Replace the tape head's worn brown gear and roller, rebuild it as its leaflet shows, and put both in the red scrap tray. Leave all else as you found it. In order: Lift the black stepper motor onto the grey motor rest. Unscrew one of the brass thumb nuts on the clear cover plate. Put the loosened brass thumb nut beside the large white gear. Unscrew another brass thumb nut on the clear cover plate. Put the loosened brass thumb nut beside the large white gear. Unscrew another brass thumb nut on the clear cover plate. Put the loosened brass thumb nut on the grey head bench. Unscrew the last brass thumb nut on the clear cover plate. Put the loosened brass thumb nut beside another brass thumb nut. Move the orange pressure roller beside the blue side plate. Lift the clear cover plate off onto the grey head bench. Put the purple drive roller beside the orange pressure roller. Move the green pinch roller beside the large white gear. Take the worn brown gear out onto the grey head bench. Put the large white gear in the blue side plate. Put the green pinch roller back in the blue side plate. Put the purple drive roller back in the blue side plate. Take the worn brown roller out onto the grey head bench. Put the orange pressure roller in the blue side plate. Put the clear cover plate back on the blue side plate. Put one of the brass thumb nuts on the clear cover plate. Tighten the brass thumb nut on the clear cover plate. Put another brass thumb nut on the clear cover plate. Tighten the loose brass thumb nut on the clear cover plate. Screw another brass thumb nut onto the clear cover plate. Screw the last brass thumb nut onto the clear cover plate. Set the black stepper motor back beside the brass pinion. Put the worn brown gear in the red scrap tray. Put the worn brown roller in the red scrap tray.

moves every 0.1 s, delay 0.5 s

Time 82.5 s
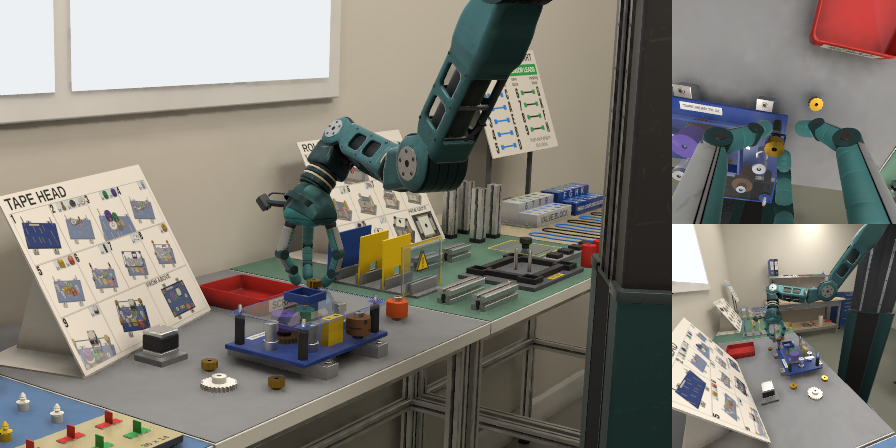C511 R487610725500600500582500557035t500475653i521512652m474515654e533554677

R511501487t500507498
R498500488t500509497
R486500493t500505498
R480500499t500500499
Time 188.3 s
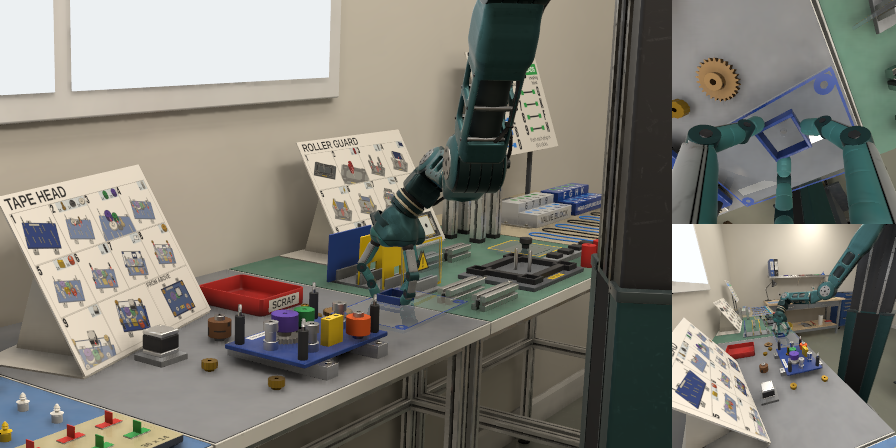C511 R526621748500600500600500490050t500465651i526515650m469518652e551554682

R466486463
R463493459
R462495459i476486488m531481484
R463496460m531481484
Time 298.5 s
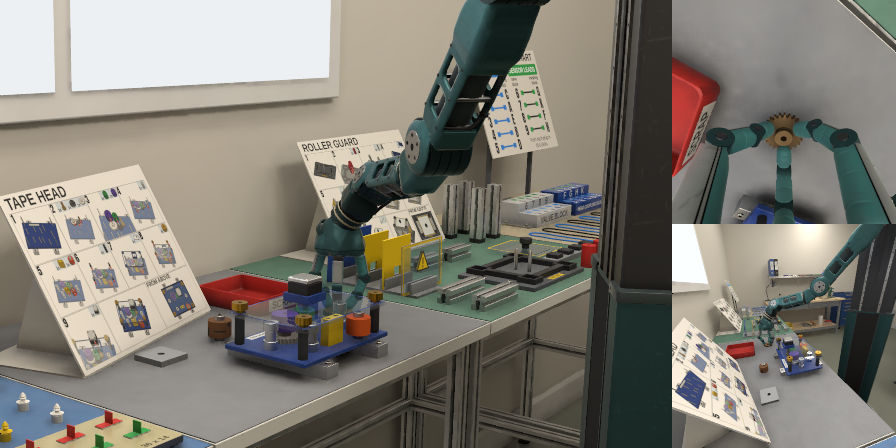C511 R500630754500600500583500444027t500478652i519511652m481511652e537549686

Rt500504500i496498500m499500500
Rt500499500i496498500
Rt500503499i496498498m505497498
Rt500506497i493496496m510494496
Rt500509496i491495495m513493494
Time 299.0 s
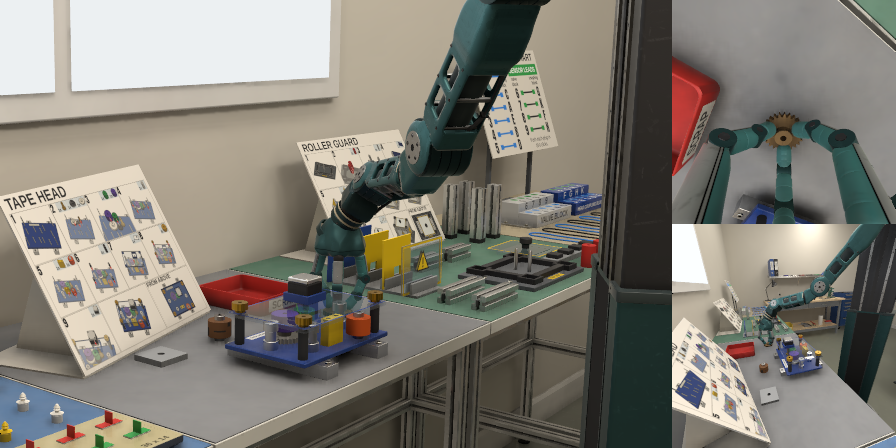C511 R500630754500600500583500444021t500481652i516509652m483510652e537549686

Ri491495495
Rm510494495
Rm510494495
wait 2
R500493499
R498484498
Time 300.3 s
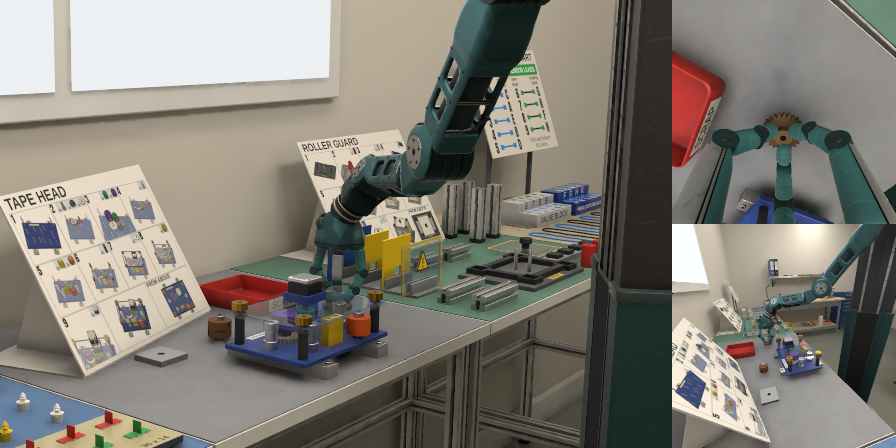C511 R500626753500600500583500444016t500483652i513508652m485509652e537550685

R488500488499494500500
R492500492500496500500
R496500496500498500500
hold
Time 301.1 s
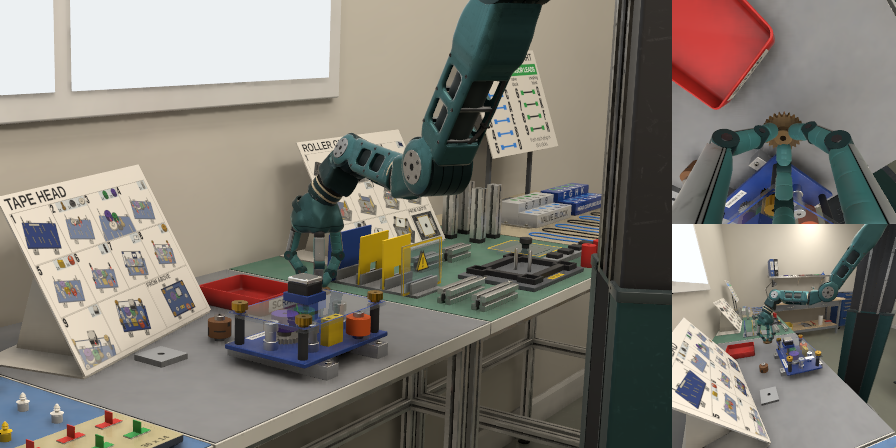C511 R489617742500600501592500461016t500483652i513508652m485509652e535555676

Rm510493495 B529500484
Rm510493495 B544499475
R495502501m510493495 B554498469
Rm510493495 B559498467
Rm510493495 B561498468
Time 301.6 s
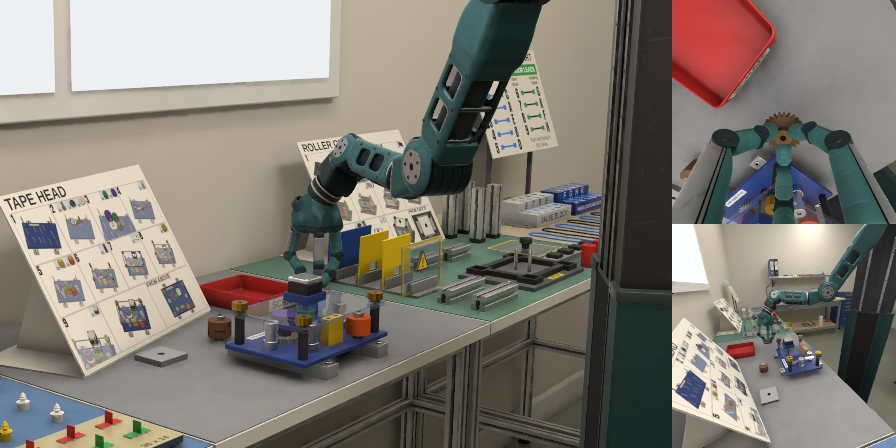C511 R489617742500600500592500461016t500483652i513508652m485509652e535555676

Rm510493495 B557498469
R503499500m510493495 B549499473
Rm510492495 B536499481
R502499499m510492495 B521500489
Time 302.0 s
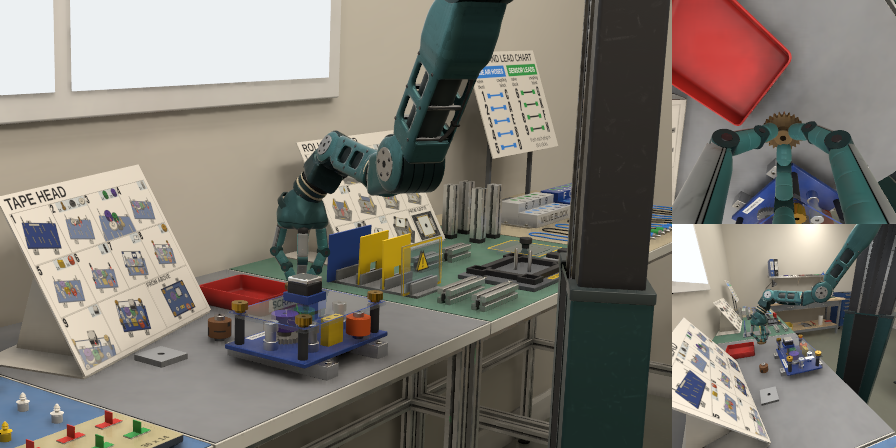C511 R481617749500600500589500455016t500483652i513508652m485509652e522555681

Rm510492494
Rm509492494
Rm509492494
Rm509492495
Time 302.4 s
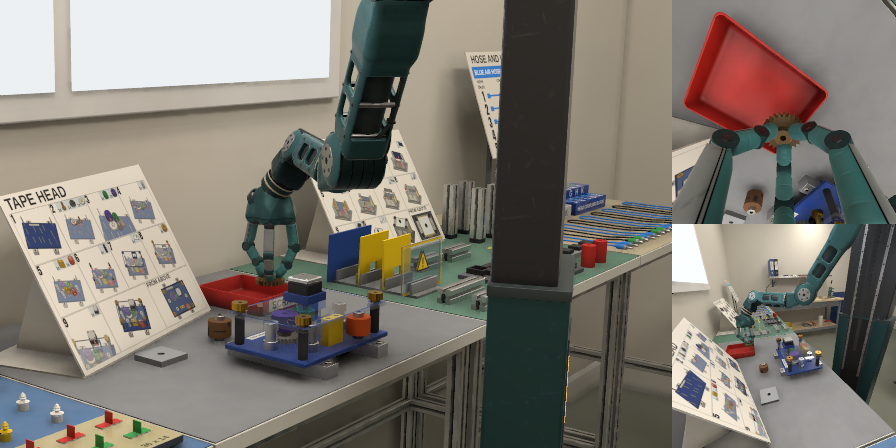C511 R467617760500600500585500447016t500483652i513508652m485509652e503555688

Rm509492495
R497501501m509492495
Rm509492495
Rm509492495
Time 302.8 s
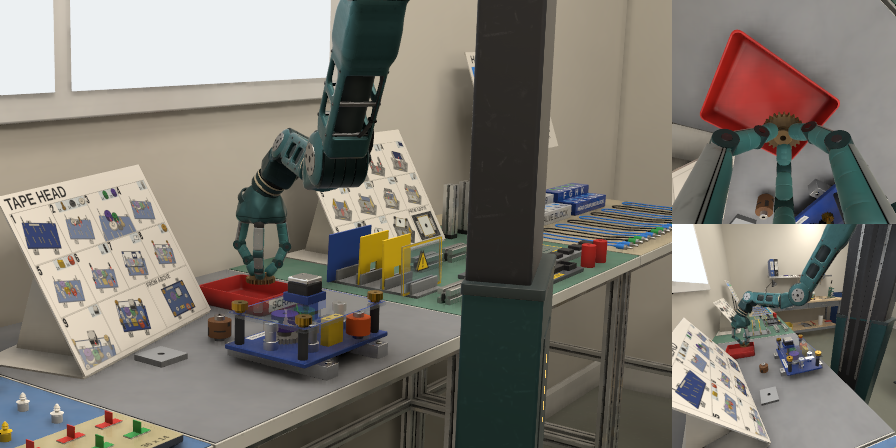C511 R464617763500600500584500446016t500483652i513508652m485509652e498555690

Rm509492495
Rm509492495
R500501500m509492495
R501506502m509492495
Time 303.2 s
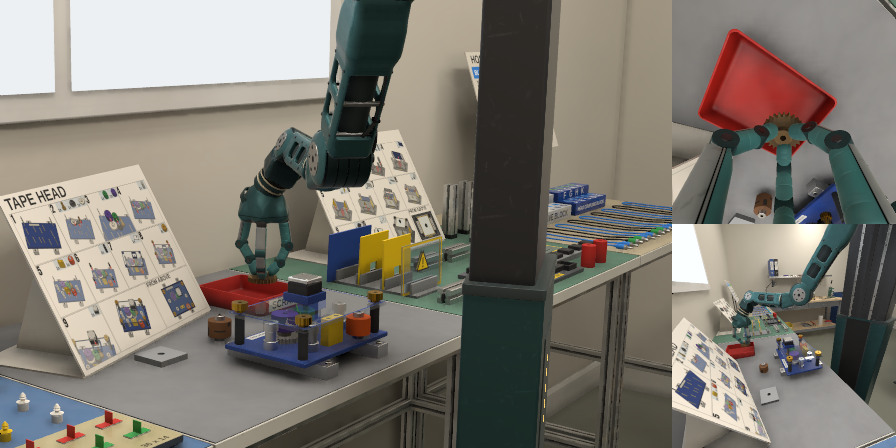C511 R464617763500600500584500446016t500483652i513508652m485509652e499555690

R504512503m509492495
R505515503i491496496m509492495
R503516501m509492495
R501517500m509492495
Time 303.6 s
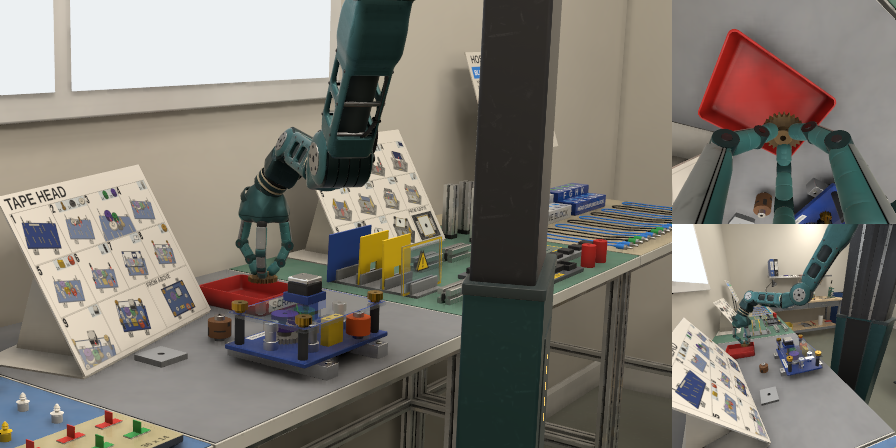C511 R465617763500600500584500446016t500483652i513508652m485509652e498555690

R500517500i491496495m509492494
R500514500m509492494
R500510500m509492495
Ri492496496m509492495
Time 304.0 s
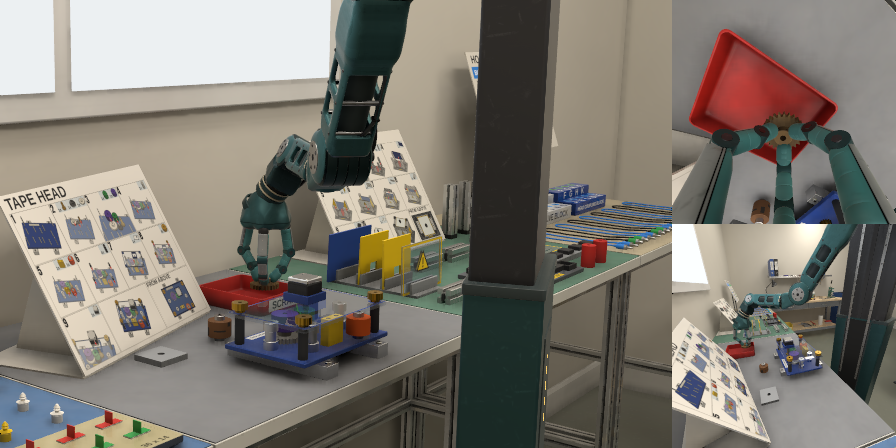C511 R466621764500600500584500445016t500483652i513508652m485509652e499554691

Ri492496496m509492495
Rm509492495
Rm509492495
Rm509492495
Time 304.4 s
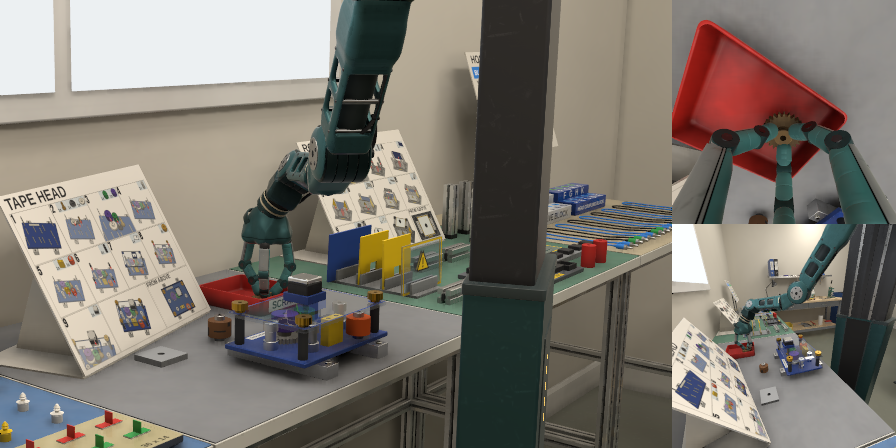C511 R466628764500600500584500446016t500483652i513508652m485509652e498553693

Rm509492495
Rt500504498i495498498m505495497
Rt500501500i499500500m501500500
R500499500t500499500i501500500m499500500
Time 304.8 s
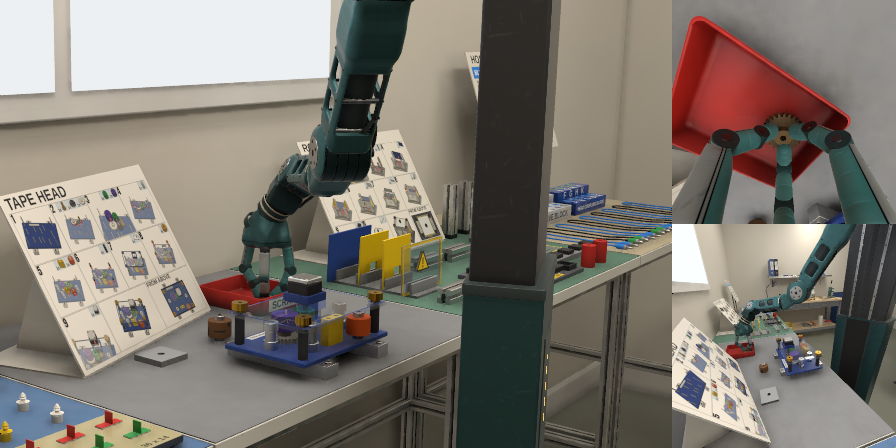C511 R466629764500600500584500446016t500483652i513508652m485509652e498553693

Rt500498500i501501500m499501500
Rt500498500i502501500m498501500
Rt500498500i502501500
Rt500498500i503502500m498501500
Rt500498500i503502500m498501500
R500496500t500496500i505503500m496502500
R500488500t500491500i509505500m492505500
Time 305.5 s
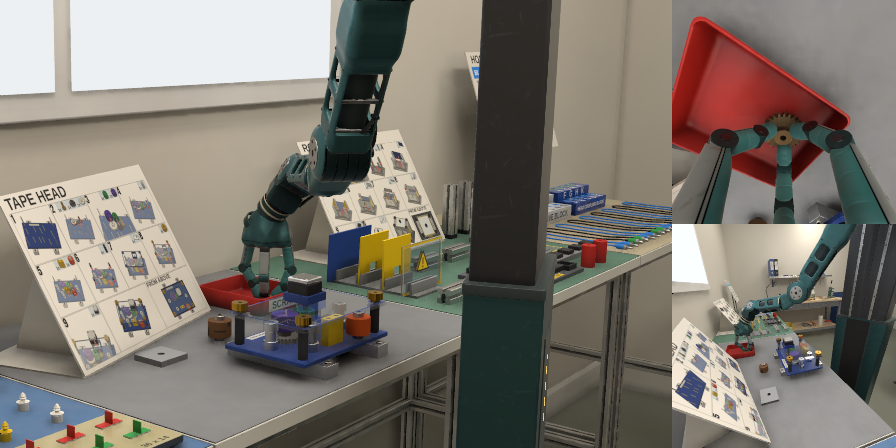C511 R466629764500600500584500446020t500481652i515509652m484510652e498553693

R499479497t500490500i509505500m491505500
R497470492
R494469483
R489475470500499500500i502501500
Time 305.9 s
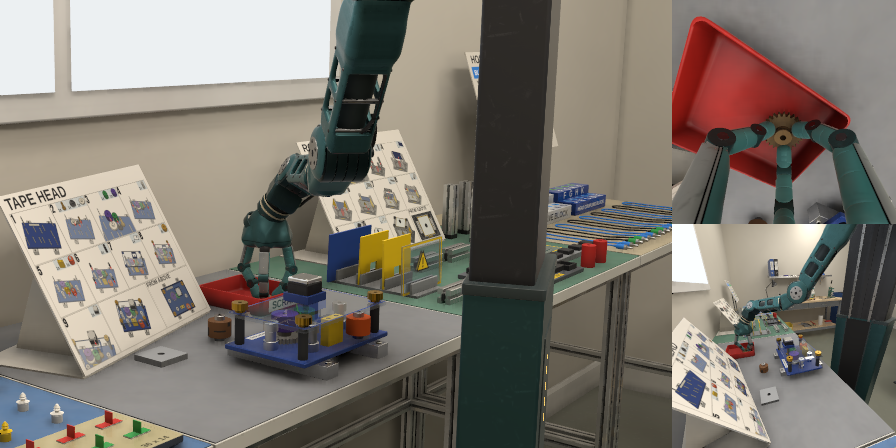C511 R466629764500600500584500446025t500479652i518510652m482511652e498553693

R486485459499498500500
R484494452499497500500
R483500450499497500500
R483502450
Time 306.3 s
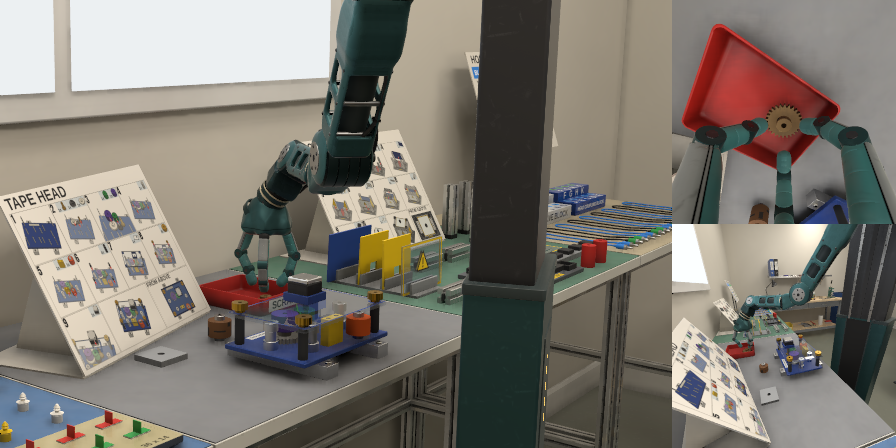C511 R466621763500600500584500446046t500468652i527515652m473516652e499555690

R483502451500498500500
R483502451500497500500
R484502454
R485501459499498500500
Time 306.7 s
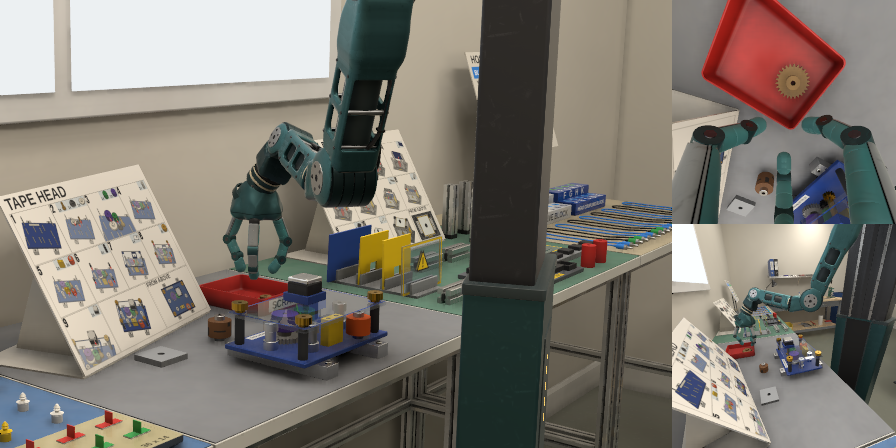C511 R461613747500600501585501448048t500468652i528516652m472516652e500561676

R488502466
R491504474499499500500
R494506482
R496508490500499500500
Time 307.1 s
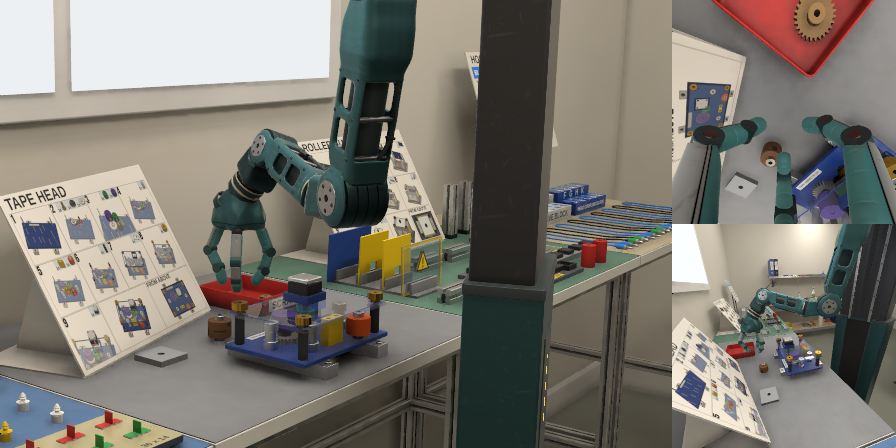C511 R455614726500600501587500451049t500468652i528516652m472516652e504566660

R498507496
hold
hold
hold
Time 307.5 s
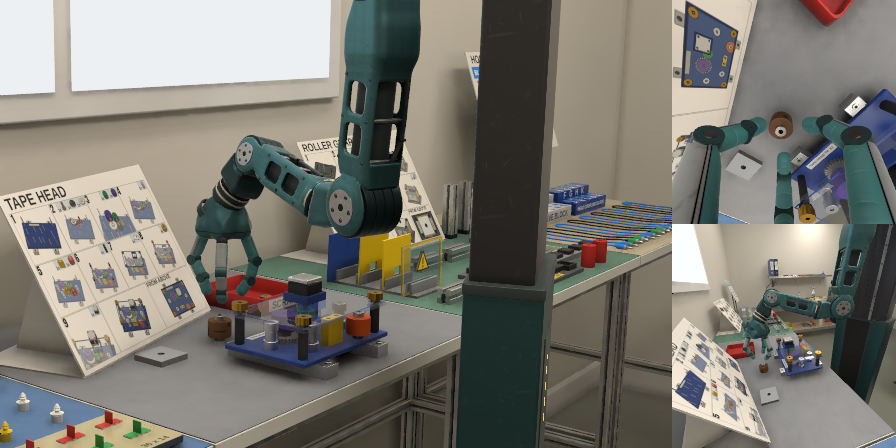C511 R450615711500600500588500452049t500468652i528516652m472516652e508567652

R500507502
R500514503
R500517502
R500516501
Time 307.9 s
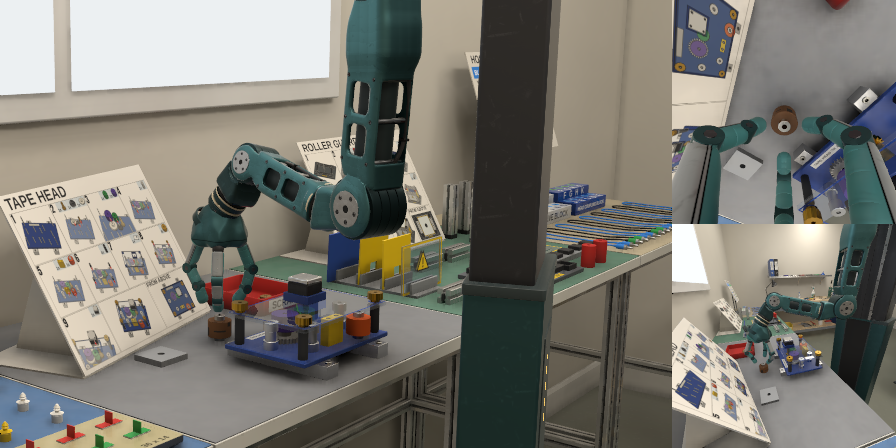C511 R450617708500600500588500453049t500468652i528516652m472516652e509567651

R500513500
R500509500
R500505499
hold
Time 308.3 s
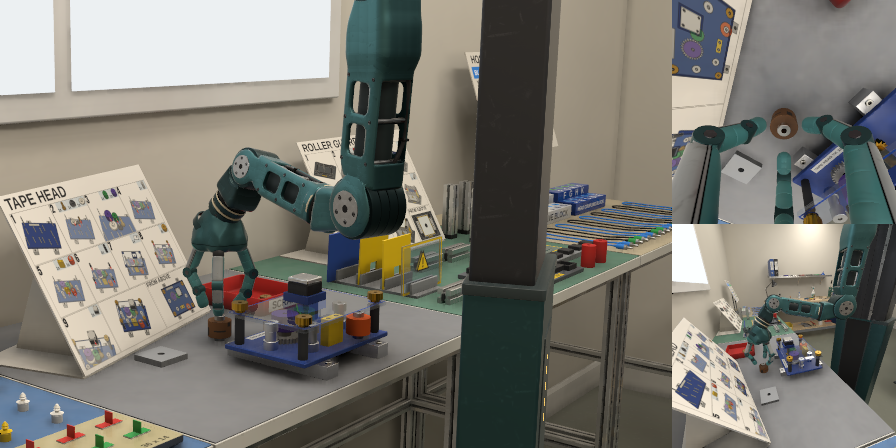C511 R450620709500600500588500453049t500468652i528516652m472516652e509567651

R500500500
hold
hold
hold
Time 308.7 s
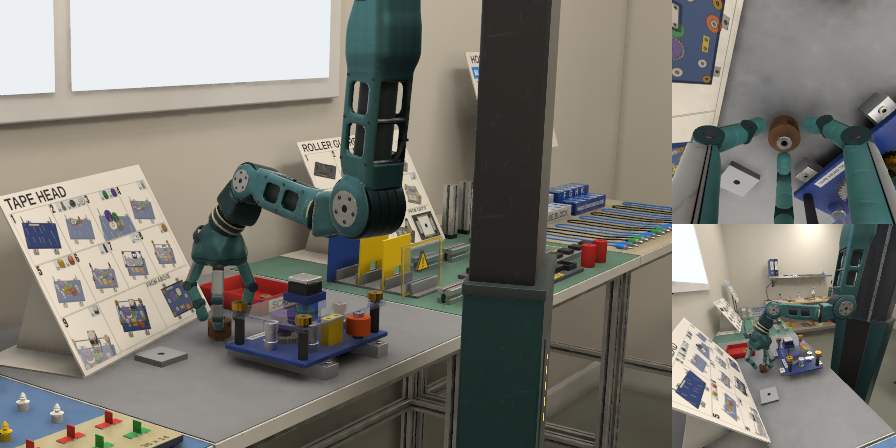C511 R450626709500600500588500453049t500468652i528516652m472516652e509567651

Rt500505500i496498500m504497500
Rt500511500i491495500m509495500
Rt500511500i490494500m510494500
Rt500501499i498499499m503499499
Rt500502497i496498497m506497496
Rt500504497i493496496m508495495
Rt500505498
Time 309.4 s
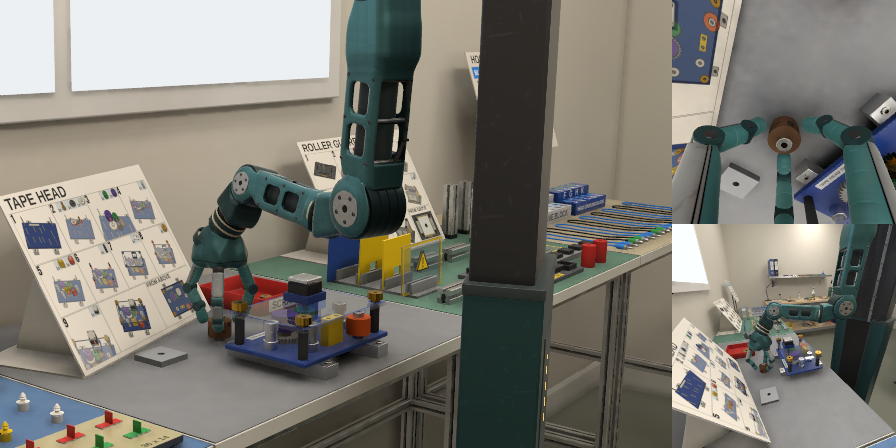C511 R450626709500600500588500453047t500469652i528516652m473516652e509567651

Rt500507498i492495497m509495497
hold
hold
Rt500505499
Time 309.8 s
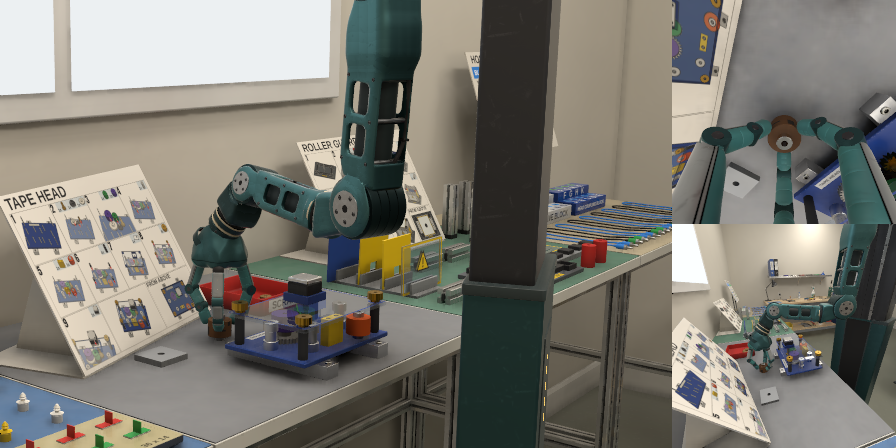C511 R450626709500600500588500453036t500474652i523513652m477513652e509567651

R500495500i493496497
R500487501t500506498
R500478505
R501470512
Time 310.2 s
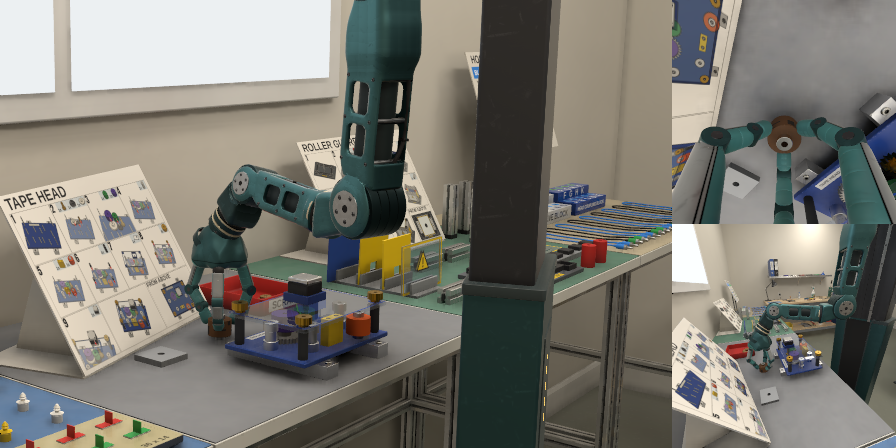C511 R450626709500600500588500453034t500475651i522513651m477513652e509567651

R502471523
R503479537501499501500
R504488547
R505494551501498501500
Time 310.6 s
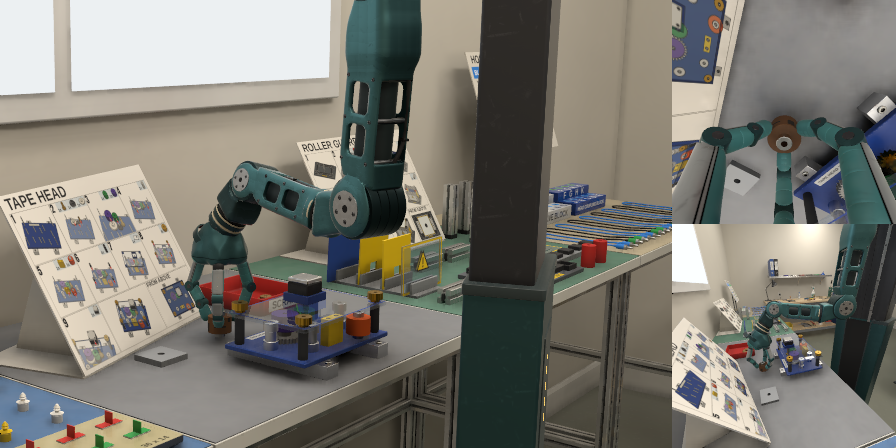C511 R450624709500600500588500453034t500475652i522513651m478513652e509567651

R505497553
R505498552502499501500t500507497i491494496m510493495
R505497551503499501500t500509497i489493496m512492495
R504497551m512492494
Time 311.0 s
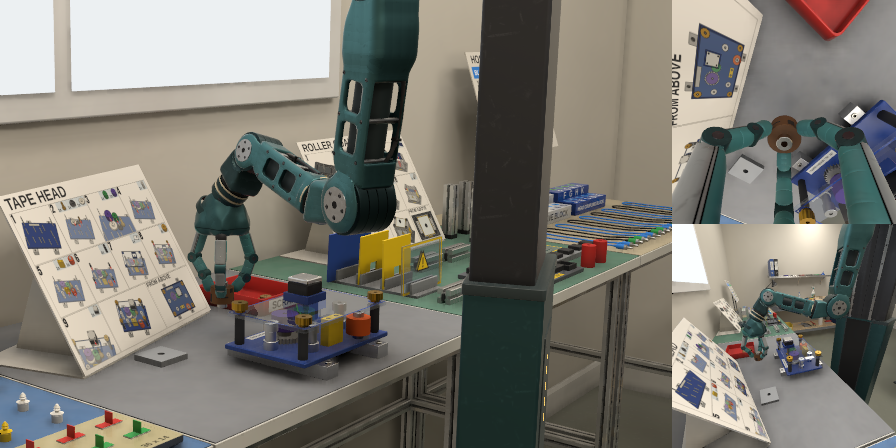C511 R450613718499600501589501454034t500475652i522513651m478513652e505566657

R504497548502499501500m512492495
R504498543502499501500t500509496i489493495m512492494
R504500535i489493495m512492495
R502502527501499500500
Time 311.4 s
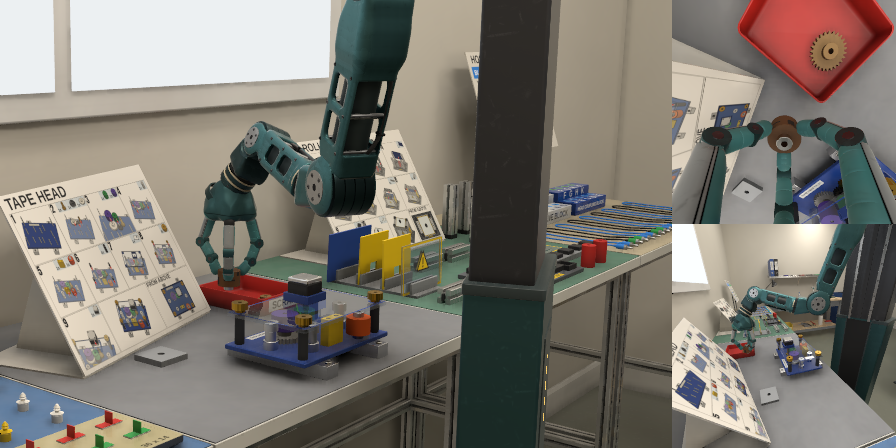C511 R451612740498600502589503455034t500475652i522513651m478513652e498562673

R502504518
R501506509
R500506503501500500500t500507497i491494496m510493495
R500503500t500505498i493495497m508494497
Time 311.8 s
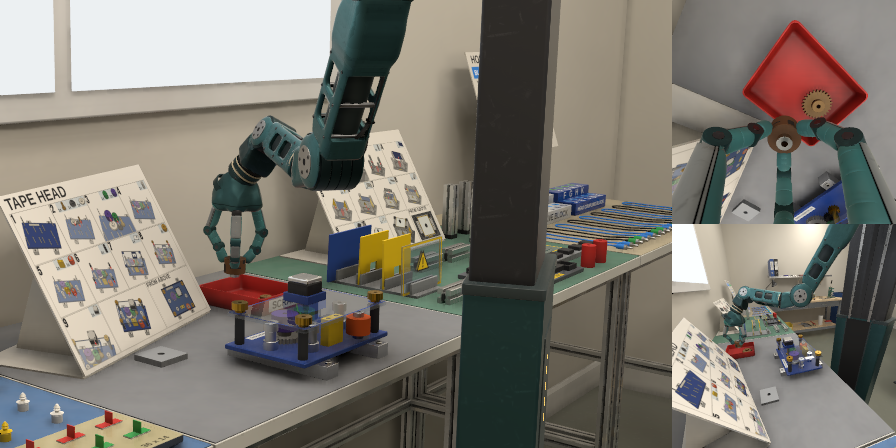C511 R452611760497600504590505457034t500476652i522513652m478513652e495555689

Ri493495497m508494497
Ri493495497m508494497
Ri493495497m508494496
Ri493495497m508494496
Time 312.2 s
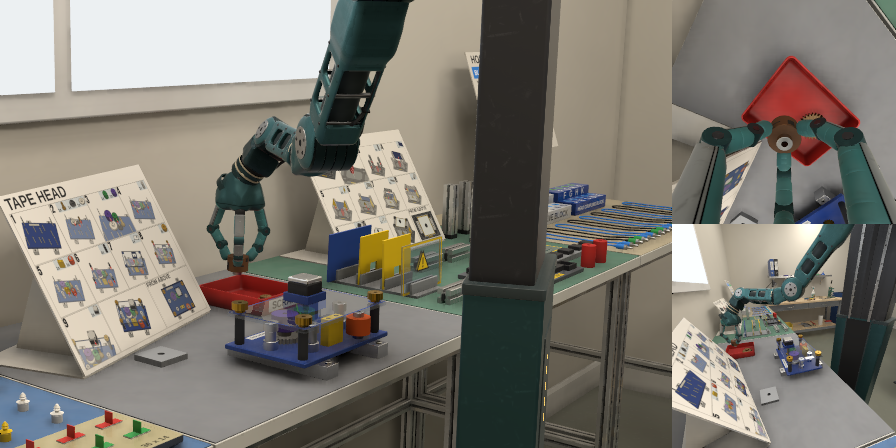C511 R452613769497600505591505458034t500476651i522513652m478513652e493549697

Ri493495497m508494496
Ri493495497m508494497
Ri493495497m508494497
R499499500i493495497m508494497
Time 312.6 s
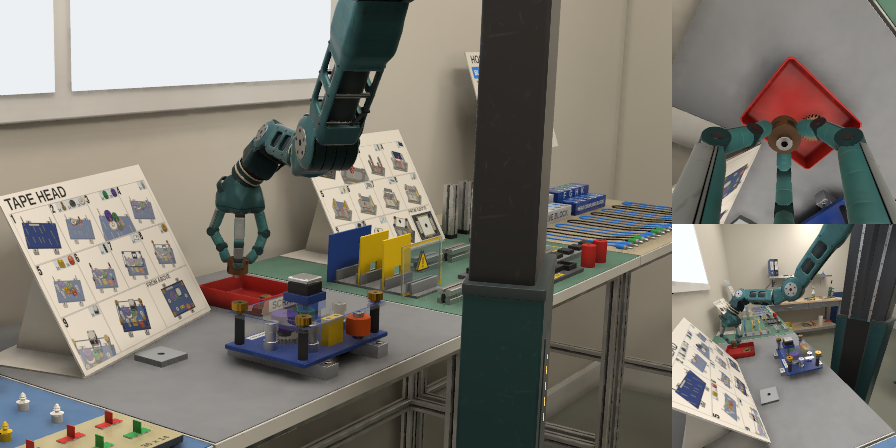C511 R452613769497600505590505458034t500475652i522513652m477513652e493549697

Ri493495497m508493496
Ri493495497m508493496
Ri493495497m508493496
Ri493495497m508493497
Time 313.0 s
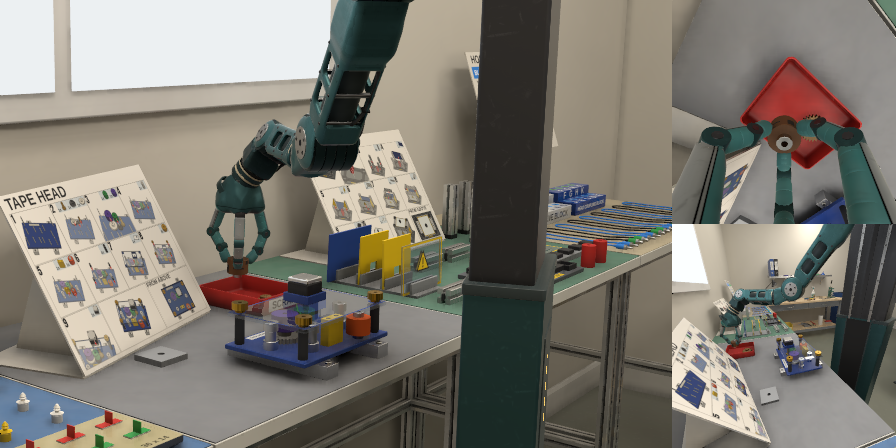C511 R452613769497600505590505458034t500475652i522513652m477513652e493549697

R500501500i493495497m507493497
R500506500i493495497m507493497
R499512501i493495497m508493496
R499516501i493495497m508493496
R499517500i493495497m508493496
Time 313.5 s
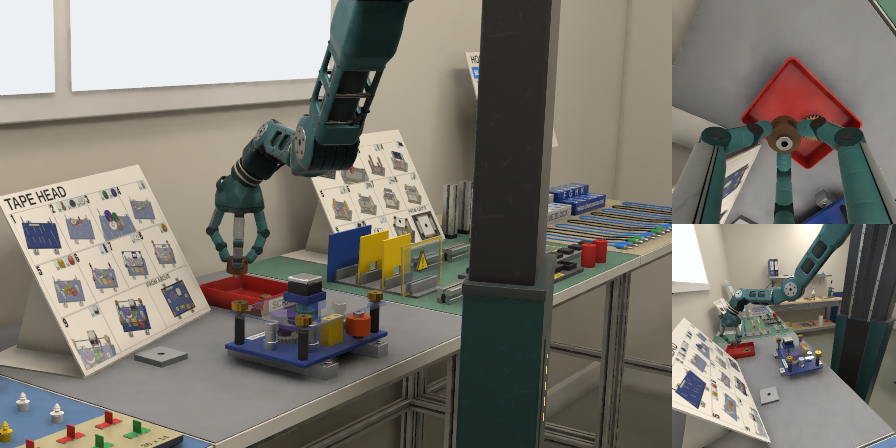C511 R452613769497600505590505458034t500475652i522513652m478513652e493549697

R500517500i493495497m507493496
R500515500i493495497m507493497
R500512500t500506498i493494497m508492496
R500509499i493495497m507493497
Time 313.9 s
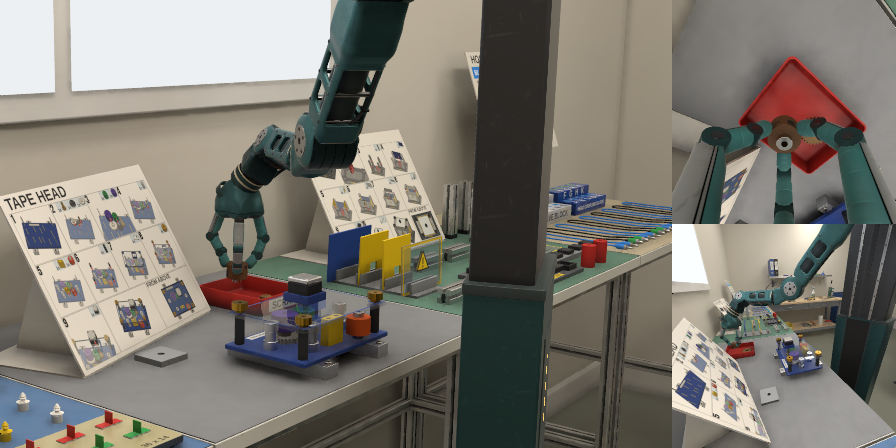C511 R452617769497600505590505458034t500475652i522513652m478513652e493549697

Ri493495497m507493497
R500501500i493495497m507493497
Ri494495497m507493496
Ri494495497m507493496
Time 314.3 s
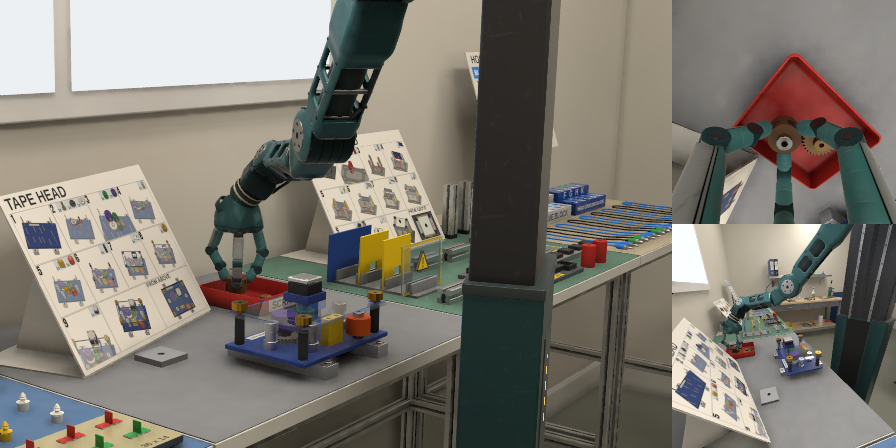C511 R452623769497600505590505458034t500475652i522513652m478513652e492547700

Rt500504499i495496498m506494498
Rt500501500i498499500m502498500
Rt500499500i501500500m499500500
Rm499501500
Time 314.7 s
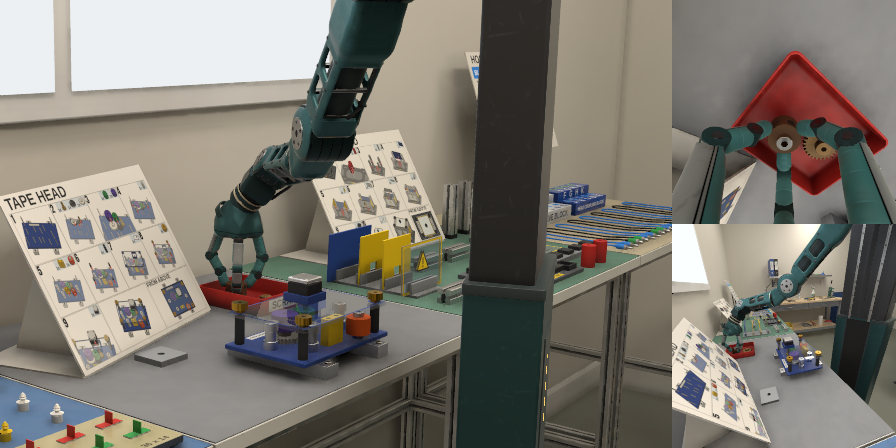C511 R452625769497600505590505458034t500475652i522513652m477513652e491546700

Rt500498500i501501500m498501500
Rt500498500i502501500m498501500
Rt500495500i505503500m496502500
Rt500495500m496502500
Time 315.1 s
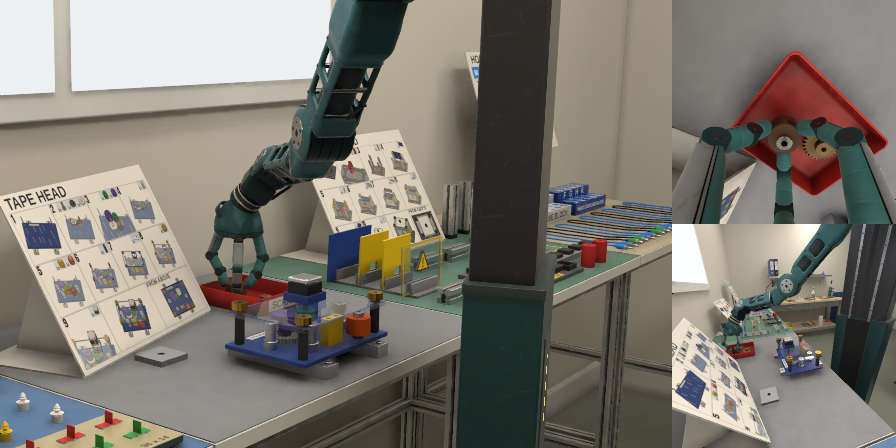C511 R452625769497600505590505458036t500474652i523513652m477513652e491546701

Rt500496500
Ri502501500m498501500
Rt500499500
Rt500499500
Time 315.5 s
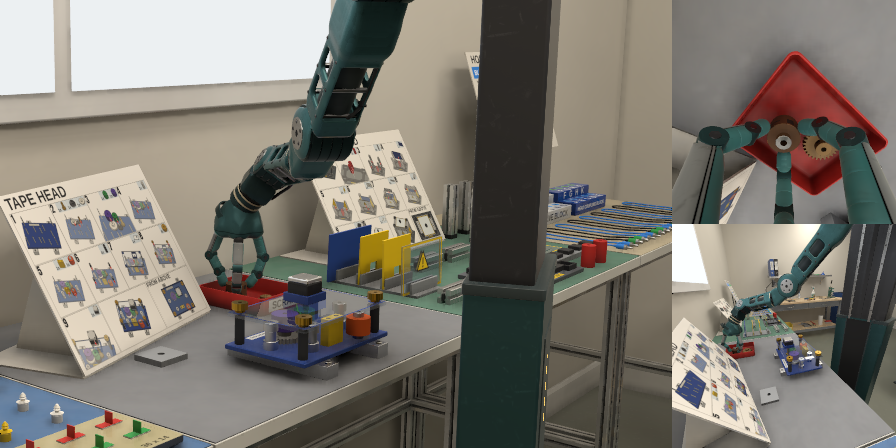C511 R452625769497600505590505458040t500472652i525514652m475515652e491546701

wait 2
R500490500t500494500i505503500m495503500
R500479499t500490500i508505500m492505500
R502467496
R505461492
R509456485500500500500
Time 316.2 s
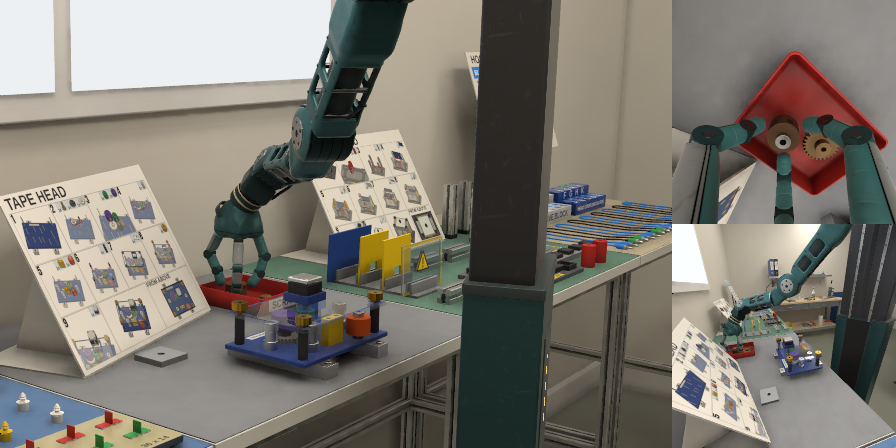C511 R452625769497600505590505458050t500466652i529517652m471517652e491546701

R513456478
R515459474
R515465474
R513472477
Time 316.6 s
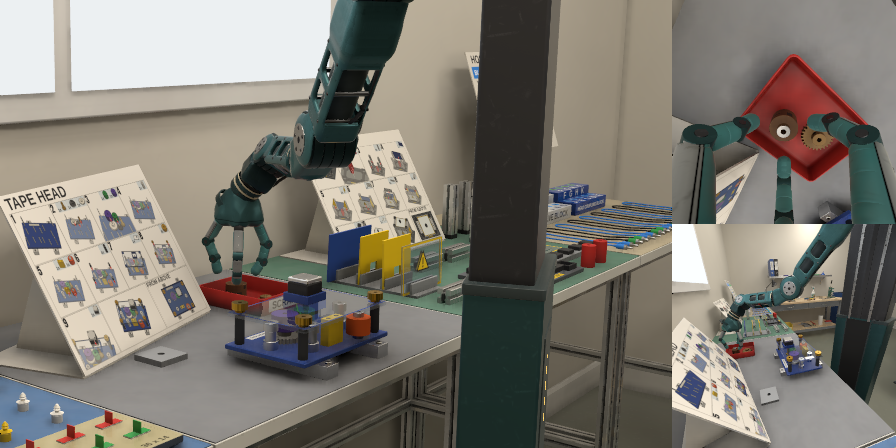C511 R452618769496600506591506458066t500458652i536521652m464521653e493549697

R510478482
R507485488
R504491492
R502496496
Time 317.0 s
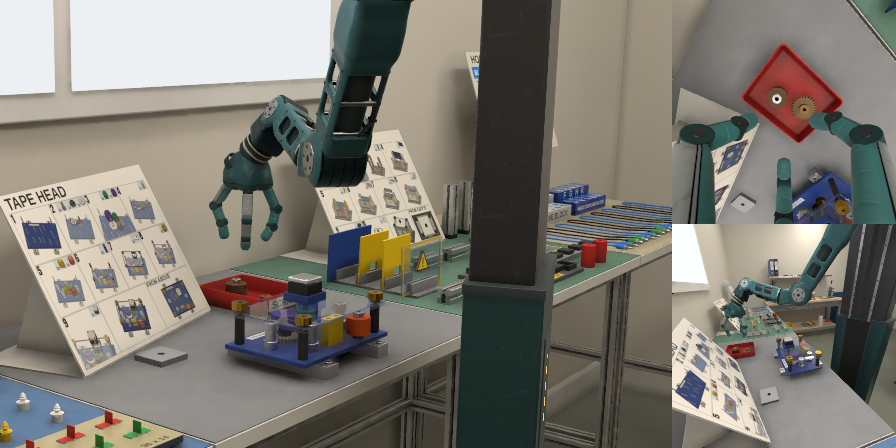C511 R457599761496600507590506458070t500456652i537521652m463521653e497555689

hold
hold
hold
hold
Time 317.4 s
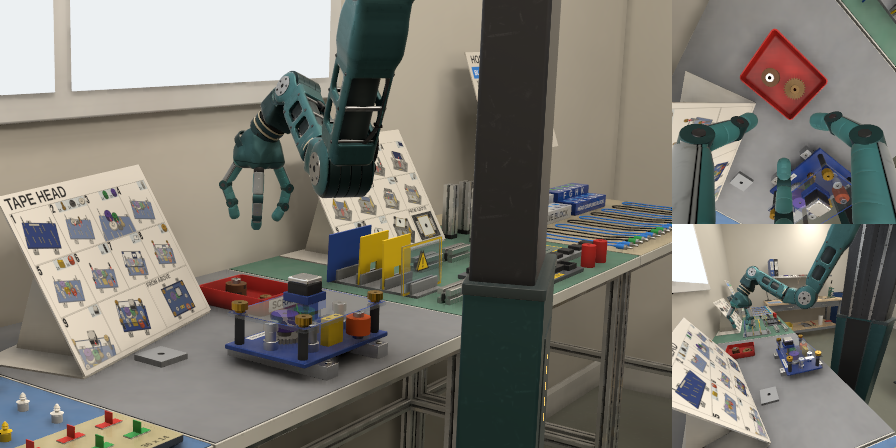C511 R462590753496600506590506458070t500456652i537521652m463522653e499558684

hold
hold
hold
R500499500
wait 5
